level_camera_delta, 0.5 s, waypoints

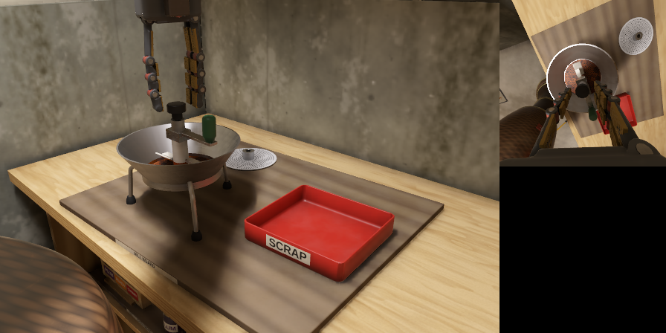R -125 183 707, 0 100 0, 87 0 49, 50. Camera 405, -1 40 91, 100 2 0

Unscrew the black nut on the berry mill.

R500512500499500499500
